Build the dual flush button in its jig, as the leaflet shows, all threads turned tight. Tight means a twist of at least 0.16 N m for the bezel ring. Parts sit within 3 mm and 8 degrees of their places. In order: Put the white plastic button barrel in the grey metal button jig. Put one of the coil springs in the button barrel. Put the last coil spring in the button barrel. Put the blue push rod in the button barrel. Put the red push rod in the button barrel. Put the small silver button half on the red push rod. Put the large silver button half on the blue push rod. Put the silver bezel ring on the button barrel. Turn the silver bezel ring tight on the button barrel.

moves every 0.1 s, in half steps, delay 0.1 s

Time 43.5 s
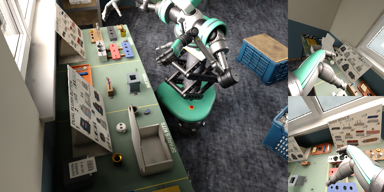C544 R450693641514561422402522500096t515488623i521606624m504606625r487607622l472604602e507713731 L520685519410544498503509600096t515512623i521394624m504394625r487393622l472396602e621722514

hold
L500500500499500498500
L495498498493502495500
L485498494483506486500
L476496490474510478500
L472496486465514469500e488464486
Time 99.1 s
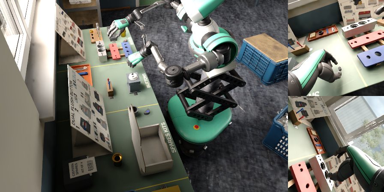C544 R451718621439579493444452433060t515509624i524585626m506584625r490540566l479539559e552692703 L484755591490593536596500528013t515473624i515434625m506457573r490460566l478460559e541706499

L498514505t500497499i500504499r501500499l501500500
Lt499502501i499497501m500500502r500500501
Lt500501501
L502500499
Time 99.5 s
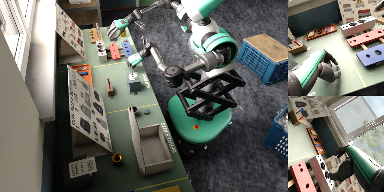C544 R451718621439579493444452433060t515509624i524585626m506584625r490540566l479539559e552692703 L484757592490593536596500528012t515473624i515434625m507457574r490460566l479461559e541707500

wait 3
Lt500494500i500506500
hold
Lt500494500i501507500
Lt500495500i501507500
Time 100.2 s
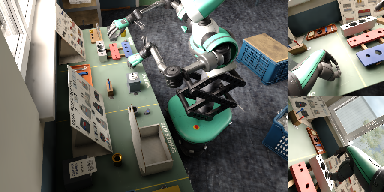C544 R451718621439579493444452433060t515509624i524585626m506584625r490540566l479539559e552692703 L484757592490593536596500528008t515470625i515437626m506457575r490460566l479460559e541707500

Lt500495500i501506500
Lt500495500i501507500
Lt500497499i500504499
Lt500493498i501508497m500500498r500500498l500500499
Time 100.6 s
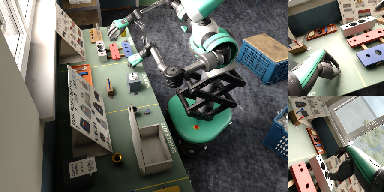C544 R451718621439579493444452433060t515509624i524585626m506584625r490540566l479539559e552692703 L484757592490593536596500528001t515466625i516442627m506457575r490460566l479460559e541707500

Lt501489496i502512495m500500497r500500497l500500497
Lt502488496m500500497
Lt502487496i502512496m500500497r500500497l501500497
Lm500500497r500500497
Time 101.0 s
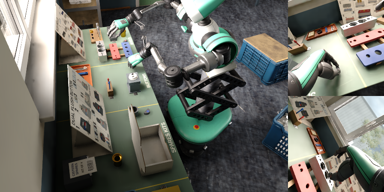C544 R451718621439579493444452433060t515509624i524585626m506584625r490540566l479539559e552692703 L484757592490593536596500528000t515465624i516444626m506457572r490460563l479460557e541707500

L500486500m500500497l500500498
L501466497500498500500m500500497r500500497l500500498
L499444478501496502500e501472481
L494432448503492501500m500500497r500499497l500499498e511464459
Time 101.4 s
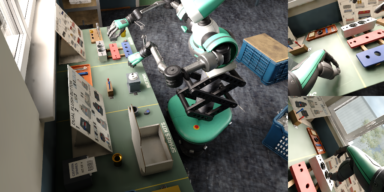C544 R451718621439579493444452433060t515509624i524585626m506584625r490540566l479539559e552692703 L484753591489593536596500529000t515465624i516444626m506456568r490460560l479460554e541705499

L490428416503488498500e525464438
L490428396505484497500m500500497l500499498e538468428
L495430386503484498500t503488496m500500497r500499498e548470422
L501430383502486499500e554468424
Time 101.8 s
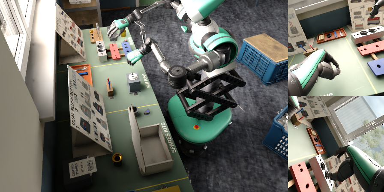C544 R451718621439579493444452433060t515509624i524585626m506584625r490540566l479539559e552692703 L482739574486592537592498538000t515465624i516444626m506456565r490459558l478459552e548698485

L507434381500486500500e560470427
L513438380498486501500t502488496m500499499r499498499l500499499e567474431
L521450383497486502500e572478437
L526472387495486498500e573486443
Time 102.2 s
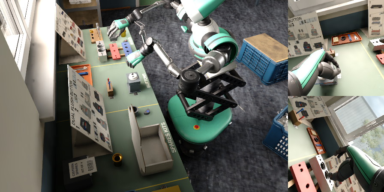C544 R451718621439579493444452433060t515509624i524585626m506584625r490540566l479539559e552692703 L482727552483592536589499546000t515464624i516444626m506456563r490458556l478459551e558693473

L522502412495490498500e560498460
L510534453e536510478
L503542485
L500526500
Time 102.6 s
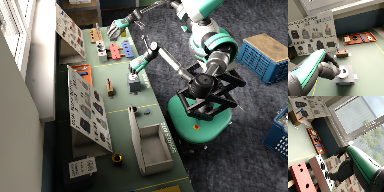C544 R451718621439579493444452433060t515509624i524585626m506584625r490540566l479539559e552692703 L486728534481593532585500552000t515464624i516444626m506455563r490457556l478458551e570693464

hold
hold
hold
hold
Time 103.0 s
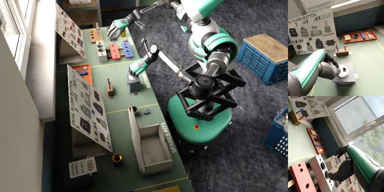C544 R451718621439579493444452433060t515509624i524585626m506584625r490540566l479539559e552692703 L486730534481593532585500552000t515464624i516444626m506455563r490457556l478458551e570694464

hold
L500500500
L502502499
L502506499
L502508499
L500508500
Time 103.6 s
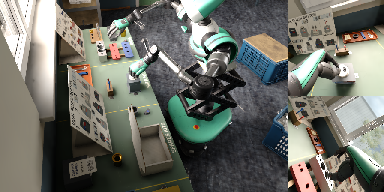C544 R451718621439579493444452433060t515509624i524585626m506584625r490540566l479539559e552692703 L486731534481593532585500552000t515464624i516444626m506455563r490457556l478458551e570694464

L500508500
L500508500
L500510500
L500510500
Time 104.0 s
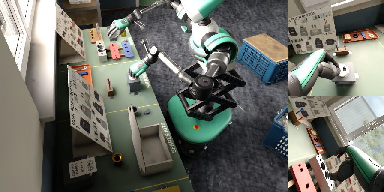C544 R451718621439579493444452433060t515509624i524585626m506584625r490540566l479539559e552692703 L486732534481593532585500552000t515464624i516444626m506455563r490457556l478458551e570695464

L503510501
L500498500
L500496500
hold
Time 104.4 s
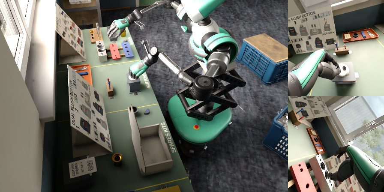C544 R451718621439579493444452433060t515509624i524585626m506584625r490540566l479539559e552692703 L486733534481593532585500552000t516464624i516444626m506455563r490457556l478458551e570695464

hold
hold
hold
Lt500494498i501507497
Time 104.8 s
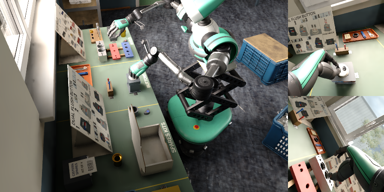C544 R451718621439579493444452433060t515509624i524585626m506584625r490540566l479539559e552692703 L486733534481593532585500552000t516464624i516444626m506455563r490457556l478458551e570695464

Lt500499500i500501500
Lt500501500i500499500
Lt500501500i500498500
Lt500502500i500498500
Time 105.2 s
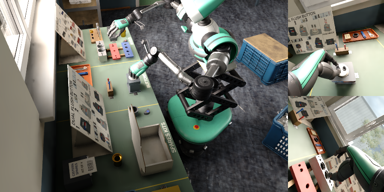C544 R451718621439579493444452433060t515509624i524585626m506584625r490540566l479539559e552692703 L486733534481593532585500552002t516466625i516442626m507455563r490457556l478458551e570695464

Lt501502500i500497500
Lt500507500i499492500m500500502r500501502l500501501
Lt500509500i499490499m500501507r500502506l501502505
Lt499507500m500500506r500501504l500502504
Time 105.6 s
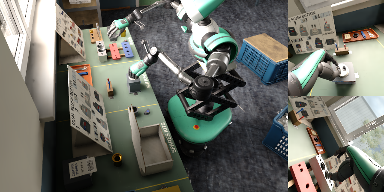C544 R451718621439579493444452433060t515509624i524585626m506584625r490540566l479539559e552692703 L486733534481593532585500552012t516472625i515435626m507456565r490458558l478459552e570695464

Lm500500503r500503504l501502504
Lm500502504r500502504l501501504
Lm500502504
Lm500500505l500499503
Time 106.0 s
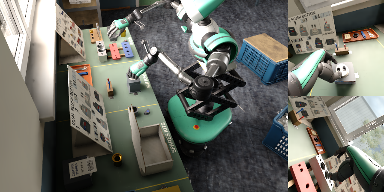C544 R451718621439579493444452433060t515509624i524585626m506584625r490540566l479539559e552692703 L486733534481593532585500552017t515476625i515431625m507457570r490461563l479461557e570695464

L500498500m500500502r500500502l500500502
L500490500m500499501
L501478502m500499501r500499501
L500464500500498500500r500499501
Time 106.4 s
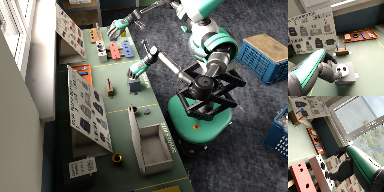C544 R451718621439579493444452433060t515509624i524585626m506584625r490540566l479539559e552692703 L486731534481593532585500552017t515476625i515430625m507457573r490461565l479461560e570695464

L496456497500496500500
L477456488497490504500
L448466472495478507500
L419476458495466507500e457488529
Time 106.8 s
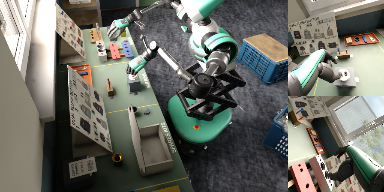C544 R451718621439579493444452433060t515509624i524585626m506584625r490540566l479539559e552692703 L483723533478593530583502556018t515476625i515430625m507456574r490460566l479461560e568692465

L404480451497462504500e449486536
L404488451503464501500e449488540
L414504457507468496500
L435520470507476496500
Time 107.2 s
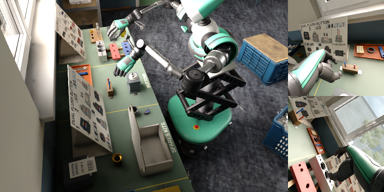C544 R451718621439579493444452433060t515509624i524585626m506584625r490540566l479539559e552692703 L464721523470593523566503575018t515476625i515430625m507456574r490460566l479461560e559690472

L463538487
L484540500500496500500
L497524502
hold
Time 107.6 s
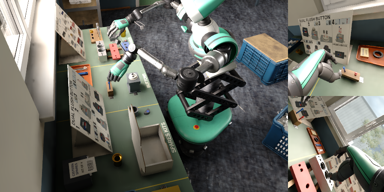C544 R451718621439579493444452433060t515509624i524585626m506584625r490540566l479539559e552692703 L457727521470593523560500580018t515476625i515430625m507456574r490460566l479461560e554693477

hold
hold
hold
L534492511497510502500t500501500i500499500
L567486522494520506500e540494461
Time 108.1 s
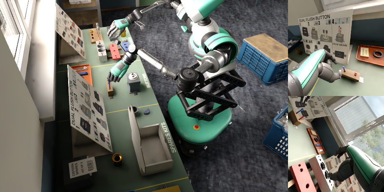C544 R451718621439579493444452433060t515509624i524585626m506584625r490540566l479539559e552692703 L457727521470593522560500580018t515476625i515430625m507456574r490460566l479461560e554693477

L596480528494530506500e558492449
L610478532497536502500e567492448
L613478533502540495500e569492452
L604484531508538489500e568492457
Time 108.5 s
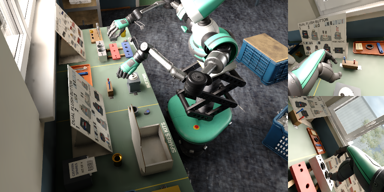C544 R451718621439579493444452433060t515509624i524585626m506584625r490540566l479539559e552692703 L474724526471592525574505568019t515477625i515429625m507456574r490460566l479461560e564692468

L577506523509528488500
L545522514507518492500
L519524505
L505510502501504497500
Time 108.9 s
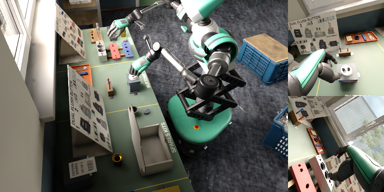C544 R451718621439579493444452433060t515509624i524585626m506584625r490540566l479539559e552692703 L490724531482593533586498552019t515477625i515429625m507456574r490460566l479461560e574692462

hold
hold
hold
L493506508500498500500t500498500i500501500
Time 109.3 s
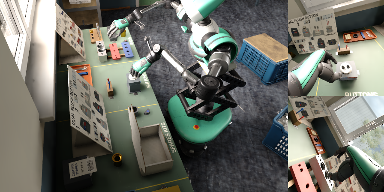C544 R451718621439579493444452433060t515509624i524585626m506584625r490540566l479539559e552692703 L491725531484593534586497550019t515477625i515429625m507456574r490460566l479461560e575692462

L485514518500496500500t500493499i500505499m500500499r500500499l500500499
L484520520t500498500i500502500m499500500r501500500l501500500
L488520516500498500500t500497500i500502500r500499500
L494520510t500502500i500500501r500500501
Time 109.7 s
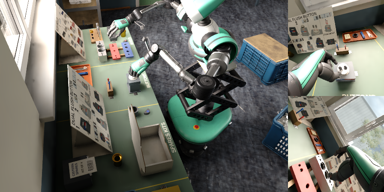C544 R451718621439579493444452433060t515509624i524585626m506584625r490540566l479539559e552692703 L488728534484593534586496552014t515473624i515432625m506456574r490460566l479461559e572693463

L497520504
hold
hold
hold
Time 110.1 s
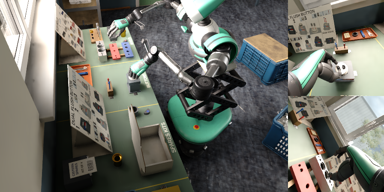C544 R451718621439579493444452433060t515509624i524585626m506584625r490540566l479539559e552692703 L488732535483593534585496552015t515475624i515432626m506456574r490460566l479461560e570695464

hold
L500500500
L500502500
L500504500
L500504500
L500504500
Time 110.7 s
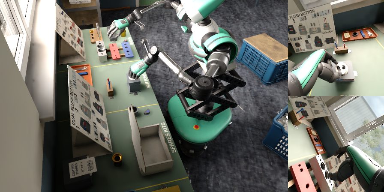C544 R451718621439579493444452433060t515509624i524585626m506584625r490540566l479539559e552692703 L488732535483593534585496552015t515475624i515432626m506456574r490460566l479461560e570695464

L500506500
L501506502
L503506501
L502506499
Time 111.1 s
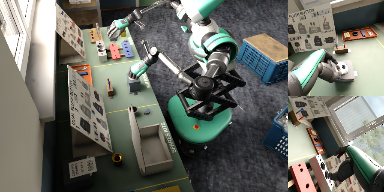C544 R451718621439579493444452433060t515509624i524585626m506584625r490540566l479539559e552692703 L488733535483593534585496552015t515475624i515432626m506456574r490460566l479461560e570696464

L500498500
L500498500i499500499
hold
hold
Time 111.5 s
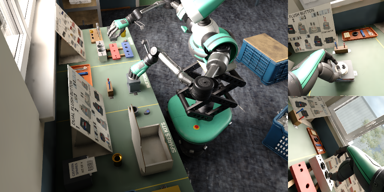C544 R451718621439579493444452433060t515509624i524585626m506584625r490540566l479539559e552692703 L488733535483593534585496552015t515474624i515432625m506456574r490460566l479461560e570696464

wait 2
L500500500t500499500
Lt500496500i500503500
L500502500
Lt500496500
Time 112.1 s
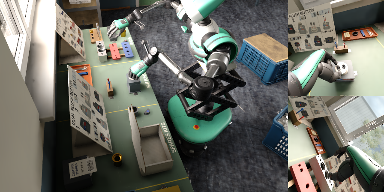C544 R451718621439579493444452433060t515509624i524585626m506584625r490540566l479539559e552692703 L488733535483593534585496552013t515472624i515433625m506456574r490460566l479461560e570696464

Lt500501500i500504500
Lt500499500i500501500
Lt500495499i500505499m500500499r500500498l500500499
Lt501492498i501506498m500500497r500500497l500500497
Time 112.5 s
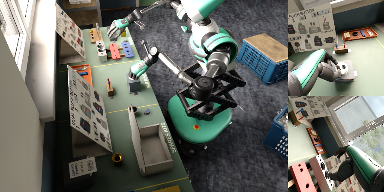C544 R451718621439579493444452433060t515509624i524585626m506584625r490540566l479539559e552692703 L488733535483593534585497552013t515473624i515434625m506456574r490460566l479461560e570696464

hold
Lm500500497r500500497l501500497
Lt500494499m500500497r500500497l501500497
L500502500m500500497r500500497
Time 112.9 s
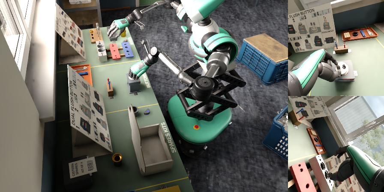C544 R451718621439579493444452433060t515509624i524585626m506584625r490540566l479539559e552692703 L488733535483593534585497552009t515470624i516436624m506456571r490460563l479461557e570696464

Lm500500497r500500497l500500498
L501500502m500500497l500499498
Lt500496499m500500497r500499498
Li500503500l500499499
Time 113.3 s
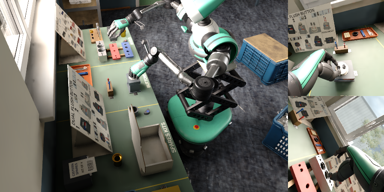C544 R451718621439579493444452433060t515509624i524585626m506584625r490540566l479539559e552692703 L488733535483593534585497552007t516468624i516437624m506456567r491460560l479461554e571696464

Lm500499498l500499499
Li500504499r499499499
Lt500496499
Lr499499499l500499500
